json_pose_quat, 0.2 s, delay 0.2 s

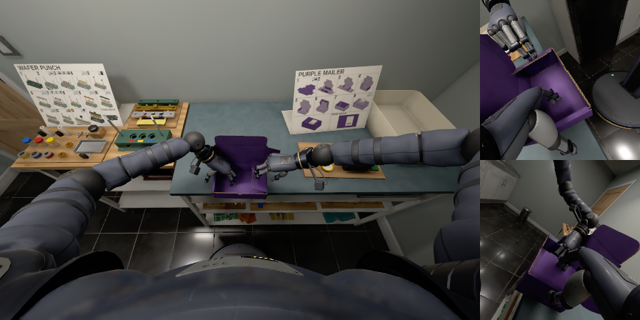R 413 -102 970, 2 36 -93, 5 93 36, 50, tips 15 15 125, 24 80 125, 6 80 125, -10 40 66, -22 39 60. L 423 89 909, -17 19 -97, 2 98 18, 90, tips 15 6 124, 24 -99 125, 6 -99 125, -10 -40 66, -21 -39 59. Base. Head 0 57. Camera 116 0 1549, 55 0 -84, 0 -100 0
{"right": {"position": [0.413, -0.102, 0.970], "rotation": [0.005, 0.028, 0.983, 0.183], "gripper": 0.050, "thumb": [0.015, 0.015, 0.125], "index": [0.024, 0.080, 0.125], "middle": [0.006, 0.080, 0.125], "ring": [-0.010, 0.040, 0.066], "little": [-0.022, 0.039, 0.060]}, "left": {"position": [0.423, 0.089, 0.909], "rotation": [0.088, -0.004, -0.992, -0.093], "gripper": 0.090, "thumb": [0.015, 0.006, 0.124], "index": [0.024, -0.099, 0.125], "middle": [0.006, -0.099, 0.125], "ring": [-0.010, -0.040, 0.066], "little": [-0.021, -0.039, 0.059]}, "base": [0.000, 0.000, 0.000], "head": [-0.001, 0.996]}

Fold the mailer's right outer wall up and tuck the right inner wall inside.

{"right": {"position": [0.414, -0.093, 0.949], "rotation": [0.006, 0.028, 0.976, 0.217], "gripper": 0.001, "thumb": [0.017, 0.048, 0.116], "index": [0.023, 0.062, 0.122], "middle": [0.006, 0.063, 0.121], "ring": [-0.010, 0.040, 0.063], "little": [-0.021, 0.039, 0.057]}, "left": {"position": [0.421, 0.091, 0.897], "rotation": [0.097, -0.004, -0.989, -0.114], "gripper": 0.096, "middle": [0.003, -0.114, 0.125]}}
